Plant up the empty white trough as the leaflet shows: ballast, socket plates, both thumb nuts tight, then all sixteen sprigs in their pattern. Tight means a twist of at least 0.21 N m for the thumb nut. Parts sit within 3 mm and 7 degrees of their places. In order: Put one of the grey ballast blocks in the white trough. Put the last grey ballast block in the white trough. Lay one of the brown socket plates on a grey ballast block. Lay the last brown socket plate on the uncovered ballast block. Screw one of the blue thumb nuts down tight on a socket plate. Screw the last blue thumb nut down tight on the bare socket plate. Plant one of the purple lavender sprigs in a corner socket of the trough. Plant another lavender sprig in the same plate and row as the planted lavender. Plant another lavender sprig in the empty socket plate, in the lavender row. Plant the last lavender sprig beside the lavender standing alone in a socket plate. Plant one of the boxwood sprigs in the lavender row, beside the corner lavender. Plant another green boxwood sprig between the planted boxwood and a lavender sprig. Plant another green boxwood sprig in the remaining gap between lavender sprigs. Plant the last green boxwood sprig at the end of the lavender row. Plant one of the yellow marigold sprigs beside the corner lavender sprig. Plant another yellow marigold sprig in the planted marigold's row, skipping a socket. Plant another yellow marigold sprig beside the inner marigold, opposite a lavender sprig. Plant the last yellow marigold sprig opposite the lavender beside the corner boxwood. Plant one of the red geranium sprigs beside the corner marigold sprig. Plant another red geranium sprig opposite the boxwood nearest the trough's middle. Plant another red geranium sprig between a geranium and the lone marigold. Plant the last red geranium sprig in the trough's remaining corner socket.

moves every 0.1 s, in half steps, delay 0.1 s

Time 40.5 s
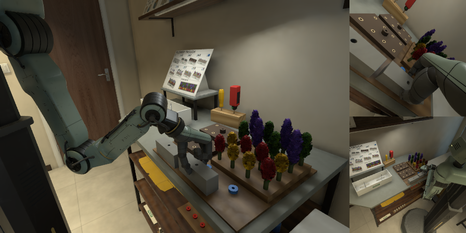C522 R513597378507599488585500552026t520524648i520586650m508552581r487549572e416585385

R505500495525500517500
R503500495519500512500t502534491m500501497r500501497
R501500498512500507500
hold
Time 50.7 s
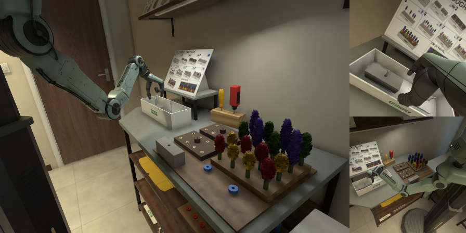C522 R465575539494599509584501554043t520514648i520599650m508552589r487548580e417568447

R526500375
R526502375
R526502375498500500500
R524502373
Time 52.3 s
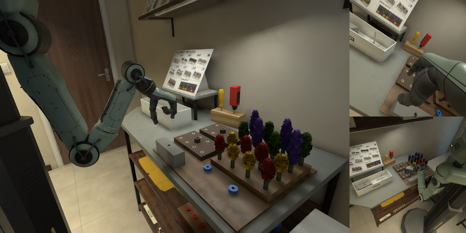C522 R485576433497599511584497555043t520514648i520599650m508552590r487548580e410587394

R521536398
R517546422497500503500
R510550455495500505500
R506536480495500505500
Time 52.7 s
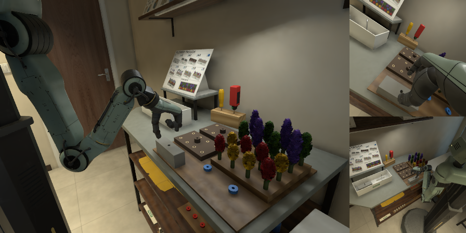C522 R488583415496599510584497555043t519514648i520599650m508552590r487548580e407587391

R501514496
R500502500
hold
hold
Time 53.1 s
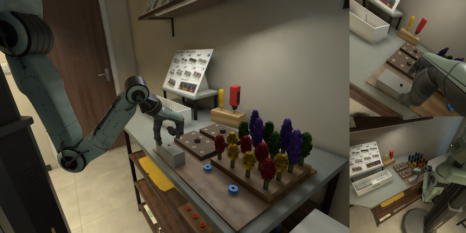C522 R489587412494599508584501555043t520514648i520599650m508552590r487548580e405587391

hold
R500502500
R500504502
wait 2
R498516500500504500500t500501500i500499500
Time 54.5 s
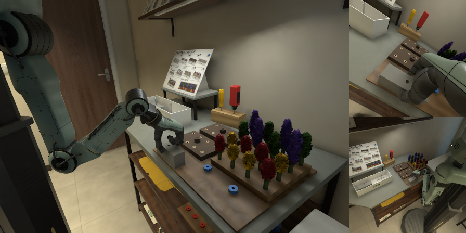C522 R488597413494599509585500552030t519522648i520590650m508552590r487548580e397588391

Rt500504500i500501500
R500500500t501506499i501495499m500500499
Rt502519497i502482497m500500497r500500497
R500494500t503530492i504470492m500500496r500500496
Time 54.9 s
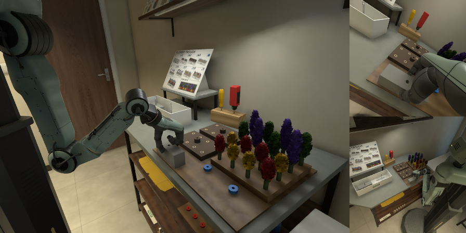C522 R488597413494599509585500552027t519524648i520588650m508552588r487548579e397588391

R501470504t503533491i505468491m500500496
R501442514t503534490i505466490m500500496r500500497
R500420543m500500496r500500497
R499412572t504534490m500500496r500500497
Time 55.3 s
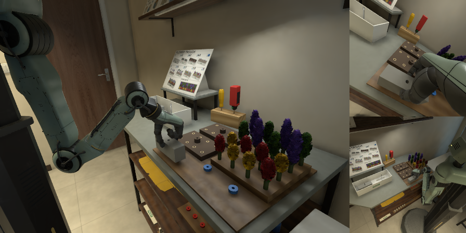C522 R488590416494599509586500552026t519525648i520587650m508552584r487549575e400588391

R500424595m500500496r500501497
R500444607m500500496r500501497
R500458613
R499464617m500501497r500501497
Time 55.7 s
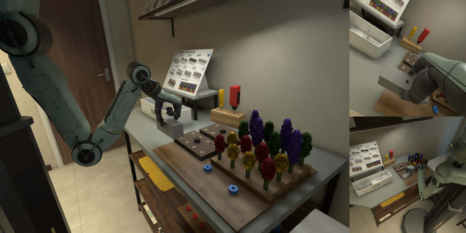C522 R489576441494599508586501552026t519525649i519587650m508552578r487550571e416585399

R499466619502498500500
R499466619
R499464619m500501499r500502499
R499464617
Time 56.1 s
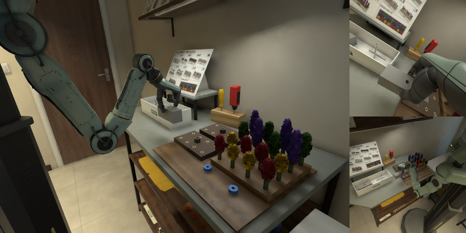C522 R488571465494599508585501552027t519525649i519587650m508553576r486550568e423582410

R499464617
R501466617
R501466619
R499468619
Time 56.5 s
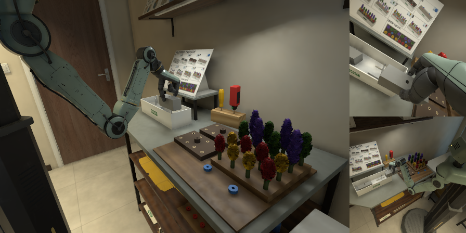C522 R488564495494599508585501553027t519525649i519587650m508554575r486552568e430573431

R500476615
R500488605501498498500
R500508572
R502526534
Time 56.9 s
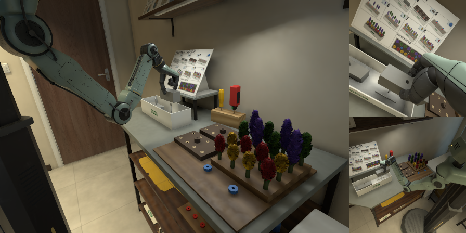C522 R488563518494600507585501553027t519525649i519587650m508554575r486552568e431565443

R502520510
hold
hold
R501492496502500500500
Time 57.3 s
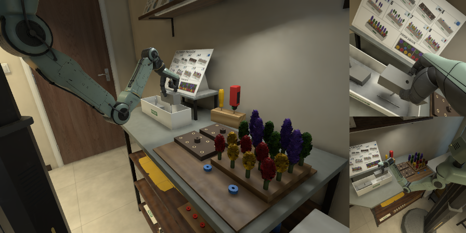C522 R488567519494599508585500553027t519525649i519587650m508554575r486552568e430567442

R501494498
R500498498
R499502496
R499504496
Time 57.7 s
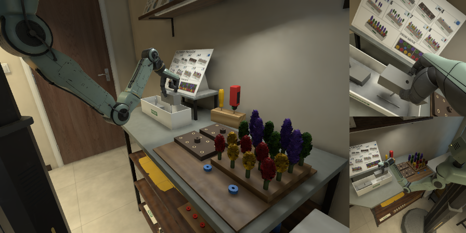C522 R489568519494599509585500553027t519525649i519587650m508554575r486552568e430567441

R500502498
R500502498
R500506498
R500510498
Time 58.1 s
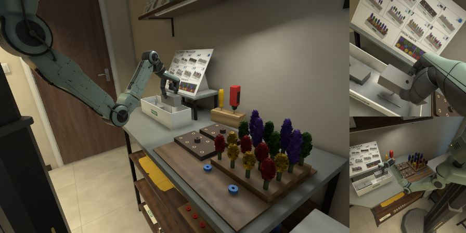C522 R489570519494599509585500553027t519525649i519587650m508554575r486552568e429568441

R500510498
R498504499
hold
hold
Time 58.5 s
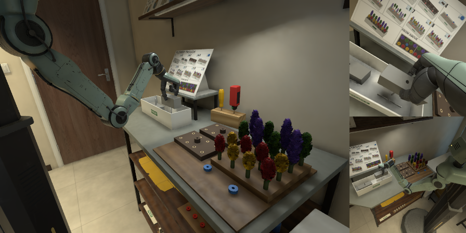C522 R489572519495599509585500553027t519525649i519587650m508554575r486552568e428569439

R500498498
R500494498
R498490499
R498486500
hold
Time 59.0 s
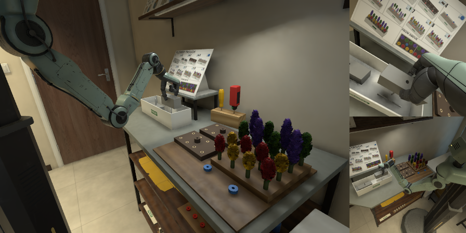C522 R488572519494599509585500553027t519525649i519587650m508554575r486552568e428569440

R500488498
hold
hold
hold
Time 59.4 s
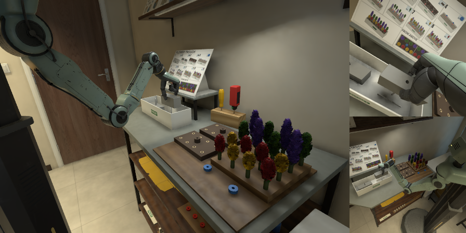C522 R489572519494599509585500553027t519525649i519587650m508554575r486552568e428569440

hold
R500490498t502534490
R499488496
hold
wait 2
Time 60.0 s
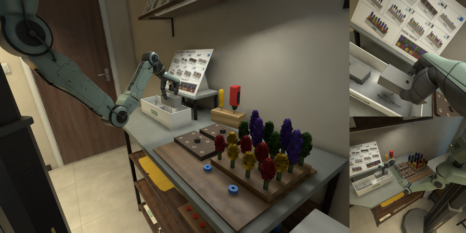C522 R489571519494599509585500553027t519525648i519587650m508554575r486552568e429569440

R500494500
R500498500502502500500
R498500499
R498502499
hold
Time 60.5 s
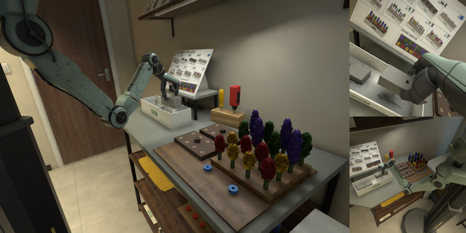C522 R489572519495599510585499553027t518525648i519587650m508554575r486552568e428569439

hold
R500496500
R500492498
R500488498
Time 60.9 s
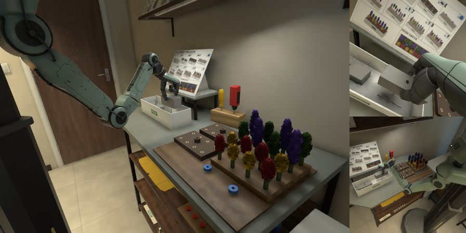C522 R489572519494599510585500553027t518525648i519587650m508554575r486552568e428569439

R500484498
hold
hold
hold
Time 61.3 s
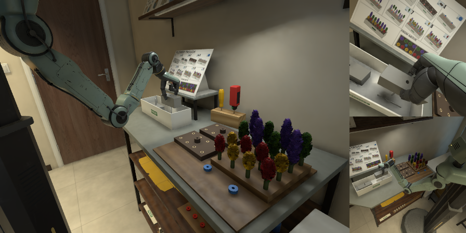C522 R489571519495599510585500553027t518525648i519587650m508554575r486552568e428569440

R498494499500502500500
R496496499500502502500
R498500499
R500502498
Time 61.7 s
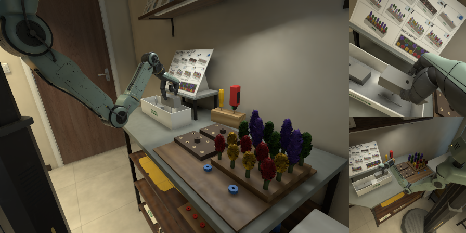C522 R488572519494599510585500552027t518525648i519587650m508554575r486552568e428569439

hold
hold
hold
R500518498
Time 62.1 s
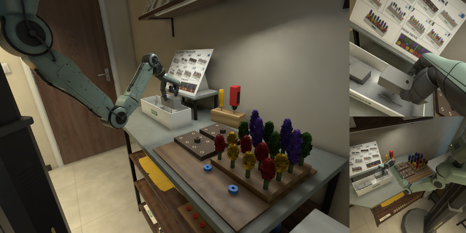C522 R488573519494599510586500552027t518525648i519587650m508554575r486552568e428569439

R500546498
R500566498
R500572498
R497564497
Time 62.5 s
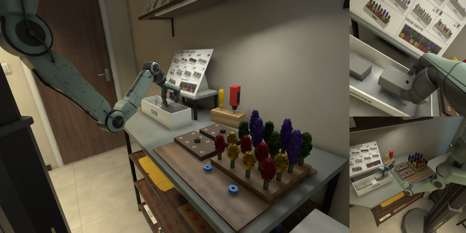C522 R488585519493599509585501552027t518525648i519587650m508554575r486552568e425572435

R498548499t505534490
R500532498
R500522498
hold
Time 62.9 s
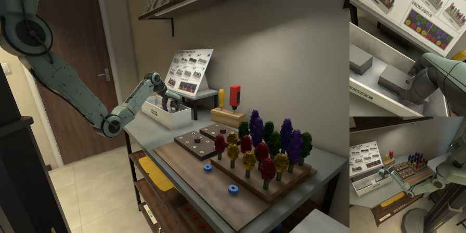C522 R488598519494599510585500552027t518525648i519587650m508554575r486552568e421576430

R498496499
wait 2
R498500499t502518496i503482496
Rt500501500i500499500
R500498498t500499500i500501500
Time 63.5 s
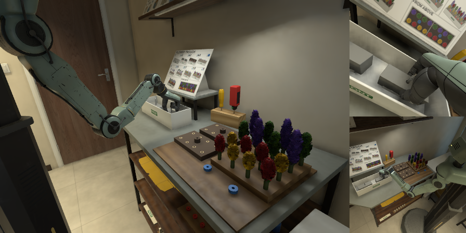C522 R488598519494599510585500552027t519525648i519587650m508554575r486552568e421576430

hold
Rt500499500i500499500
R500494500i500500499
R500472500t500495500i500504500m500500501r500500501
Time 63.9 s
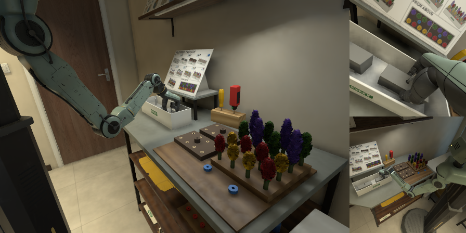C522 R488598519494599510585500552031t518522649i519590650m508554575r486552568e421576430

R498448499t501492500i500507500m500499506r500498505
R498432499t501495500m500499507r500499506
R501422496t501499500i500501500m500500507r500499506
R511420475m500500507r500499506
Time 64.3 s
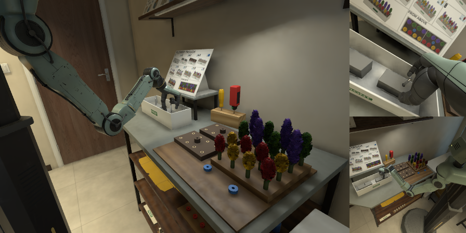C522 R488585518494599510586500552040t519516649i519596650m508553582r487551573e425573435

R521432448498500499500m500499506r500498505
R532464417m500499504r500498504
R539496396496500499500m500500502
R542518389494500499500
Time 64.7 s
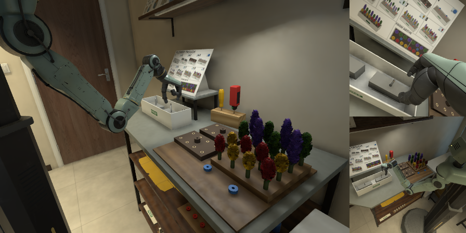C522 R492574508495599510586499552037t520517649i519595650m508552588r487549579e428573432

R542528389496500499500m500500501
R540532390496500499500
R540530390495500497500
R540528392495500497500
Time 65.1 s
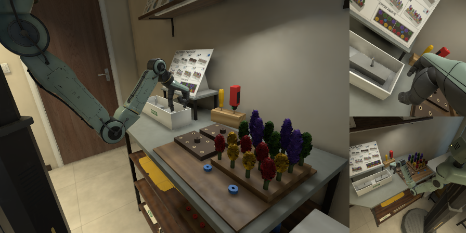C522 R502580480497600506585499552037t519517649i519595650m508552590r487548580e428579416

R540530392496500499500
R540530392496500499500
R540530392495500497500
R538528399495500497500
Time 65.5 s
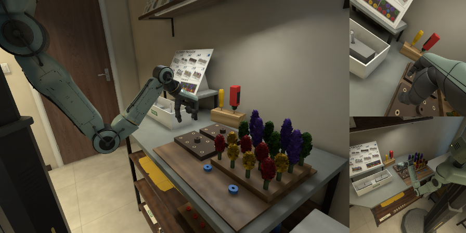C522 R510585458498600504585500552037t519517649i519595650m508552590r487548580e427581407

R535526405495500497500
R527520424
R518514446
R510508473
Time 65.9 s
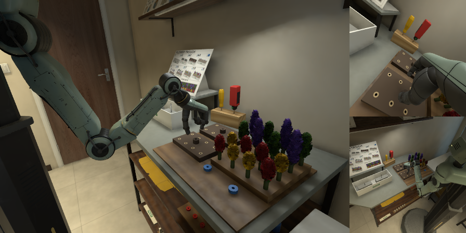C522 R519591436500600502585499552037t519517649i519595650m508552590r487548580e426582399

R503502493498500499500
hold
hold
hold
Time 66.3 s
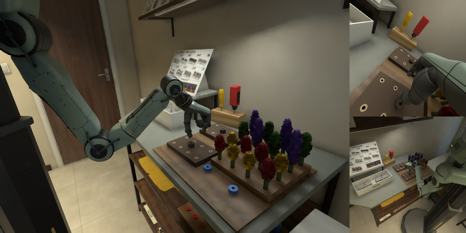C522 R519592434500600501585499553037t519517649i519595650m508552590r487548580e426582398

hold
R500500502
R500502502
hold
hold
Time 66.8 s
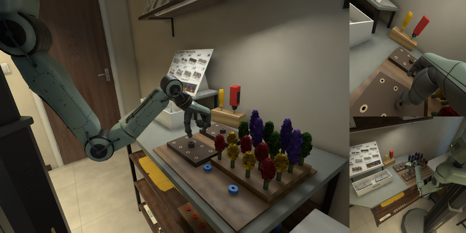C522 R519592434500600501585499552037t519517649i519595650m508552590r487548580e426582398

hold
R483500479498498500500
R468500460498496500500
R465500455498496500500
R470500462499496502500
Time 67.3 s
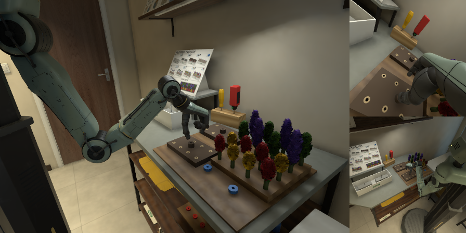C522 R516592430500600500584500554037t519517649i519595650m508552590r487548580e423584397

R483500479
hold
R500500500
hold
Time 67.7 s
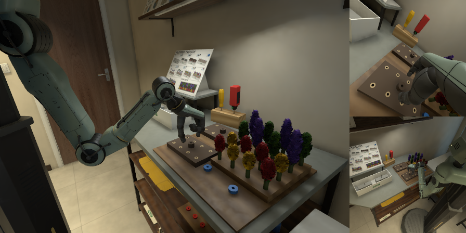C522 R512592424500600500583500555037t519517649i519595650m508552590r487548580e420584395

R500502498t500502500i500498500
R500514498500500498500t500505500i500495500
R500526500i500495500
R500528500t500504500i500495500
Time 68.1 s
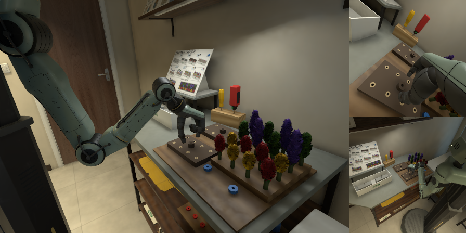C522 R512594424500600500583500555035t520519649i519593650m508552590r487548580e419585395

R500528500t500504500i500495500
R500522500i500495500
R500514500t500504500i500495500
Rt500504500i501494500
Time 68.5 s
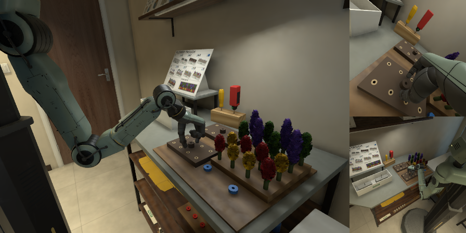C522 R512600424500600500583500555026t519524649i520586650m508552590r487548580e415586394

Rt500504500i501494500
R500500500t500504500i501494500
Rt500504500i500495500
Rt500505500i500495500
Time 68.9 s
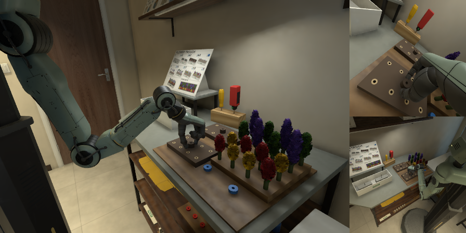C522 R512600424500600500583500555017t520529649i521579650m508552590r487548580e415586394

Rt500505500i501495500
Rt500505500i500499500
Rt500503499i500496499
Rt500508498i501490497m500500497r500501498
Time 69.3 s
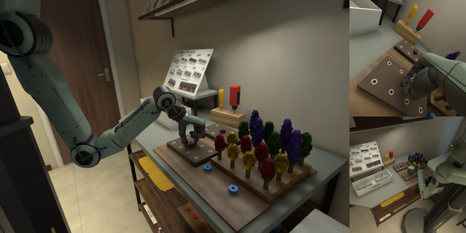C522 R512600424500600500583500555012t520533649i521576650m508553589r487548579e415586394

Rt501513496i502485495m500499496r500500496
R500494500t501514496
R498468500t501514496i502485496m500500496r500500497
R497436505i502486496m500500496r500500497
R493408522m500500496r500500497
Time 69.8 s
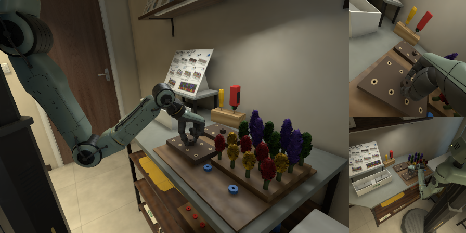C522 R512596424500600500583500555011t520533648i521575650m508552584r487549575e416585394

R485394542m500500496r500501497
R475402570m500500496r500501497
R466422592
R460444608m500501497r500501497
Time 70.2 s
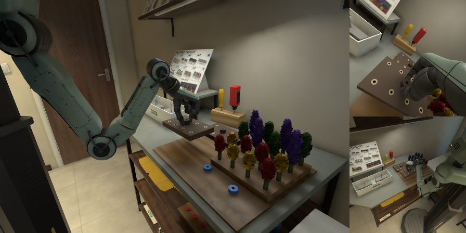C522 R506573439501600499583500555011t520533648i521575650m508552579r487550571e429581402

R456462617
R454476620
R454486620m500501499r500501498
R454492620
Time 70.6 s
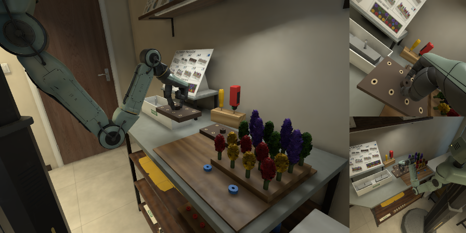C522 R497567465500600499584500555012t520533648i521575650m508553577r487551568e430578416

R454492620
R456490619502500500500
R456490619
R454492620
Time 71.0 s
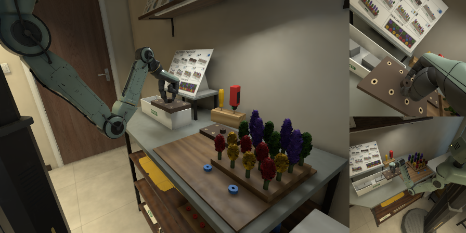C522 R487566492500600499584500555012t520533648i521575650m508554576r486551567e427574431

R454492620502502500500
R456490619
R456490617
R456490617
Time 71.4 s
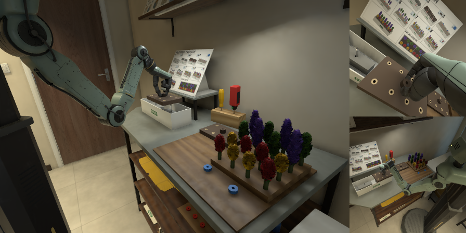C522 R478565516500600499584500554012t520534648i521575650m508554576r486551567e424569442

R456492619
R456494619
R456498619
R457504615
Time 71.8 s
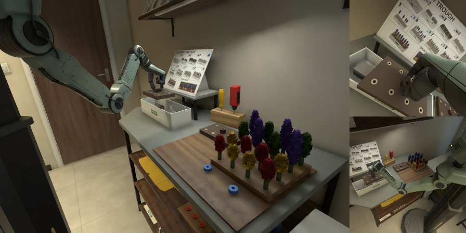C522 R467564546500600498584501554012t520534648i521575650m508554576r486551567e419556462

R461512604
R475528570504502499500
R490538535
R498526511
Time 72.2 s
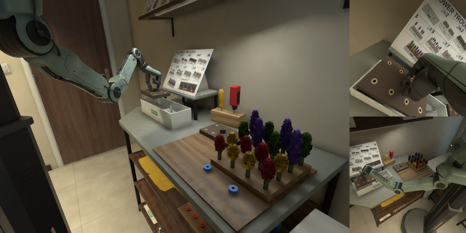C522 R460568563500600499585500553012t520534648i521575650m508554576r486551567e416549469

hold
hold
hold
hold
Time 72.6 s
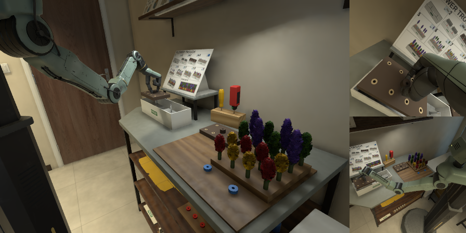C522 R460570563501600500585500553012t520534648i521575650m508554576r486551567e415549469

hold
R502498500
R502498500
R502498500
hold
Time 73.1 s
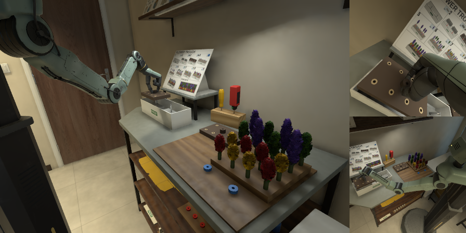C522 R461570563501600500585500553012t520534648i521575650m508554576r486551567e415550468

Rt502514497
hold
R499498502
R494500510501500498500
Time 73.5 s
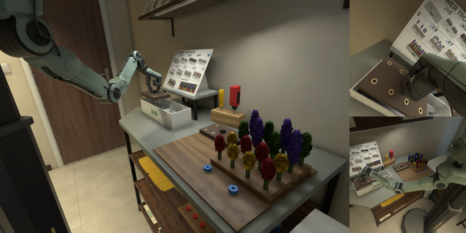C522 R461571563500600500585500553012t520533649i521575650m508554576r486551567e415549468

R494504510
R497506503
R498504500
R500504500
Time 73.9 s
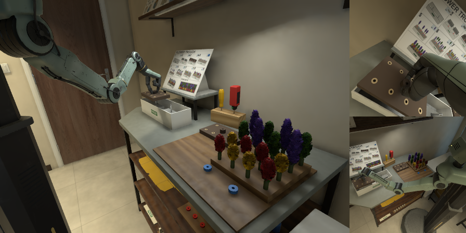C522 R460572565502600500585498553012t520533649i521575650m508554576r486551567e414549469

R500508500
R500512500
R500512500
hold
